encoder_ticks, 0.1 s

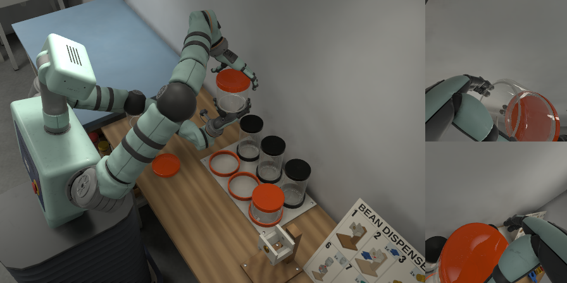R joints 144 41 -109 71 146 -122 151, 576 -114 407, 5 9 -99, 49 -87 -5, 81, tips 12 -32 90, 18 108 92, 4 108 93. L joints 74 10 -68 64 57 76 124, 574 -103 319, -4 -3 100, -81 58 -2, 81, tips 13 11 103, 18 -95 100, 3 -94 104. Torso joints 191. Base. Camera 7 -872 1173, 37 57 -74, 84 -54 0
3691,2515,812,2851,3711,664,3762,81,12,-32,90,18,108,92,4,108,93,2892,2165,1275,2774,2700,2914,3461,81,13,11,103,18,-95,100,3,-94,104,191,0,0,2048

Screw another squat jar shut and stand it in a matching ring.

3690,2499,805,2832,3724,647,3757,81,15,-30,91,18,108,92,4,109,93,2891,2167,1277,2779,2706,2908,3461,78,12,-27,104,18,-66,105,4,-73,105,191,0,0,2048
